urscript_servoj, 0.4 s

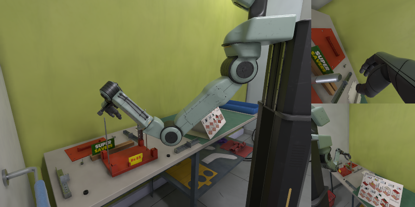R joints -10 39 95 -56 -104 2, 698 -83 240, -20 -56 -80, 84 -52 15, 37, tips 20 28 149, 30 84 150, 8 84 150, -13 49 79. Torso joints 582. Base. Camera 287 761 528, 19 -95 -24, -98 -19 -2
servoj([-0.1739, 0.6880, 1.6518, -0.9819, -1.8065, 0.0322])
rq_move(174)
set_thumb([0.020, 0.028, 0.149])
set_index([0.030, 0.084, 0.150])
set_middle([0.008, 0.084, 0.150])
set_ring([-0.013, 0.049, 0.079])
set_torso([0.582])
set_base([0.000, 0.000, 0.0000])

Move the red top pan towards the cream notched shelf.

servoj([-0.0268, 0.7406, 1.5772, -0.5920, -1.5602, 0.3449])
rq_move(173)
set_thumb([0.020, 0.027, 0.149])
set_middle([0.008, 0.083, 0.150])
set_ring([-0.013, 0.049, 0.080])
set_base([0.000, 0.000, 0.0005])
